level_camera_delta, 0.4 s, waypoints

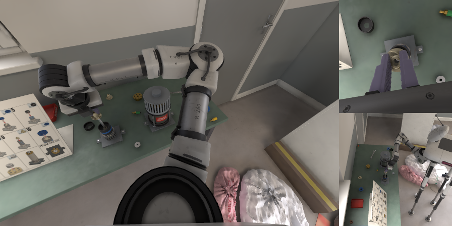R -304 393 327, -18 92 35, 89 1 45, 14. Base. Camera 597, 0 77 63, 100 0 0

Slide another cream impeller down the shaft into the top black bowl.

R499506501500500500486 B500500499
